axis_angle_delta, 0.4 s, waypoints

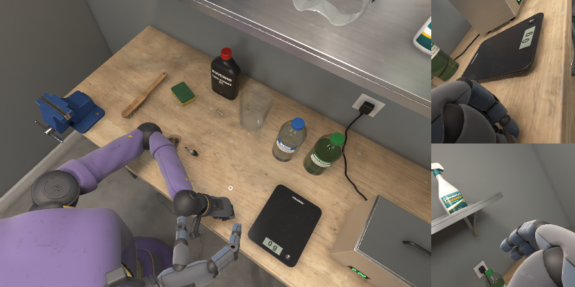R 458 78 412, 39 87 -30, 92 -36 14, 83, tips 17 -11 104, 26 92 107, 7 92 107. L 507 169 22, 1 0 -100, -100 -1 -1, 0, tips 17 -35 105, 26 -44 106, 7 -44 106. Camera 462 3 891, 7 45 -89, 99 -17 -1

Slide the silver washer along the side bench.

right position: 0.0 0.0 0.0; rotation: 0.23 -0.97 0.06 0.1
left position: 3.4 8.0 2.1; gripper: 1.7; thumb: 0.0 1.2 0.1; index: 0.0 -1.4 0.1; middle: 0.0 -1.4 0.1
